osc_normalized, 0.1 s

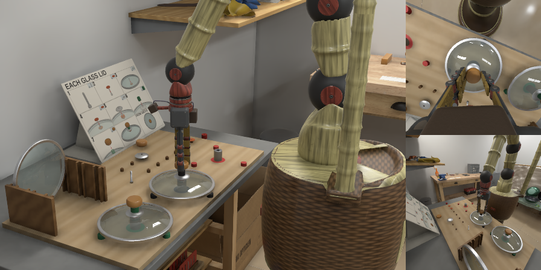R 451 9 109, -1 0 -100, -24 97 0, 40. Base. Camera -52 1391 772, 28 -89 -37, -95 -30 1

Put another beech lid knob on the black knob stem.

[0.000, 0.000, 0.000, 0.007, -0.001, -0.005, 0.17, 0.000, 0.000, 0.000]
